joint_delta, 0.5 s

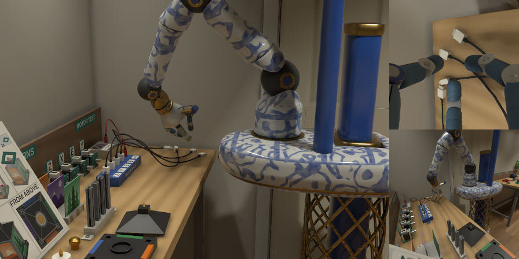R joints -24 41 -26 120 -29 50 -28, 368 -147 105, -33 -62 -71, 47 54 -70, 28, tips 0 -22 147, 19 11 147, -19 11 147. Torso joints 583. Base. Camera 66 1374 510, 17 -95 -25, -98 -18 0

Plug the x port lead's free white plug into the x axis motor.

R559591510519458389459499t500500500i500500500m499500500 B500500500
